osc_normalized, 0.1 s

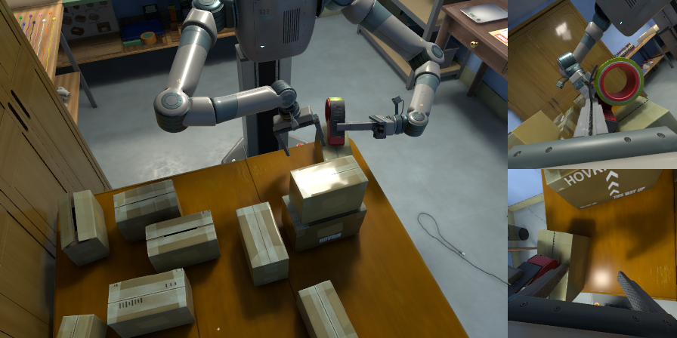R 460 0 112, 8 32 -94, -21 -92 -33, 122. L 477 113 198, -23 -97 0, -82 19 -53, 3. Base. Camera 1307 -359 1085, -63 12 -77, 24 97 -4

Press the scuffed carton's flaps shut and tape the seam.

[0.000, 0.000, 0.000, 0.000, 0.000, 0.000, -0.91, -0.075, 0.018, 0.000, 0.000, 0.000, 0.000, 1.00, 0.000, 0.000, 0.000]
